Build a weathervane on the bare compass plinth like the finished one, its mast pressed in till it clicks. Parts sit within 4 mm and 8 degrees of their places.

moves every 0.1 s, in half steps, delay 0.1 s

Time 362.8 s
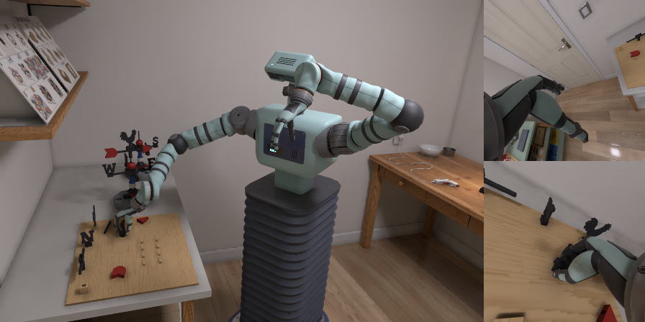C520 R385696567496598479402500517011t512528605i519550606m504552605e428627640 L526577498500600500562500579081t513510603i518411604m503410605e611556503

R500432504
R503412508500498500500
R502402514503496499500
R502400519507494499500e485440521
R501412521515488496500
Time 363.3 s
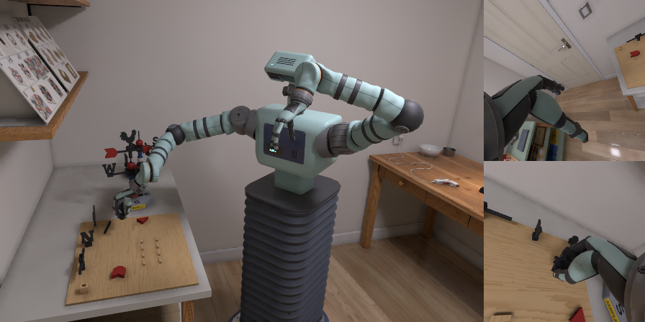C520 R385673570497598481401499515011t512528605i519550606m504552605e425614647 L526577498500600500562500579081t513510603i518411604m503410605e611556503

R501426521522480496500
R501434521525476495500
R502440523528476494500
R501444525528476494500
R503446526526474493500
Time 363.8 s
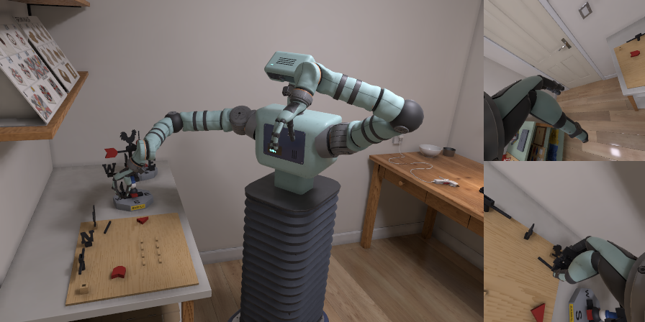C520 R385658576503600502400503496011t512528605i519550606m504552605e423605649 L526577498500600500562500579081t513510603i518411604m503410605e611557503

R503450526524474492500
R501454530524474492500
R503456530524474492500
R503458530524472492500
R503460530524472492500
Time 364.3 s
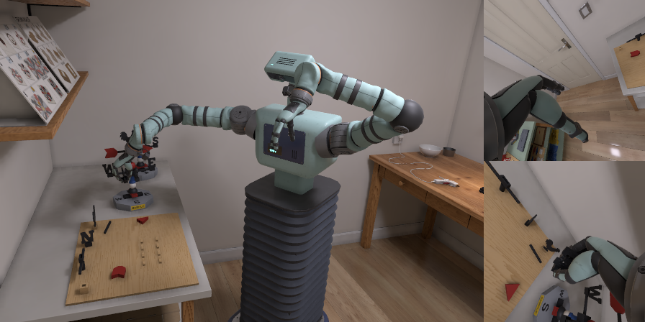C520 R386644585506596529406515470011t512528605i519550606m504552605e424595653 L526577498500600500562500579081t513510603i518411604m503410605e611557503

R503462533522474491500
R503462533521474493500
R503464533521472493500
R503466533521472490500t504518494i498487495
R505466534521472490500
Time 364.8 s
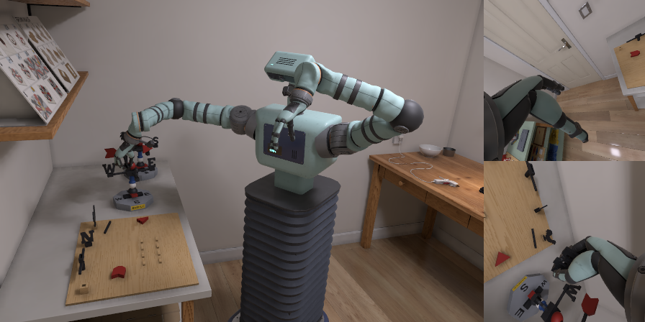C520 R386636594503588547417528453011t512528605i519550606m504552605e424591656 L526577498500600500562500579081t513510603i518411604m503410605e611557503

R504468536521472490500
R504470536521470490500
R504468536521470490500
R505468534521472490500
R505470534519472489500
